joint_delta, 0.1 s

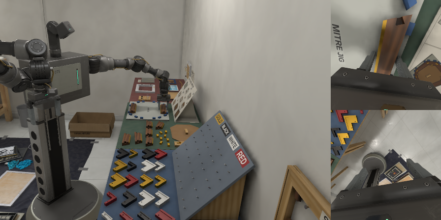R joints 147 45 -132 114 -78 34 147, 450 -374 1172, 0 0 -100, 0 -100 0, 110. L joints 80 76 -117 50 -60 21 13, 339 780 828, 0 -1 -100, 83 55 -1, 57. Torso joints 758. Base. Camera 1412 -1010 1643, -47 80 -37, 85 52 5

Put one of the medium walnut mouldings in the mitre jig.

R500500500501500500500500 L531511504511469483488500 B500500500
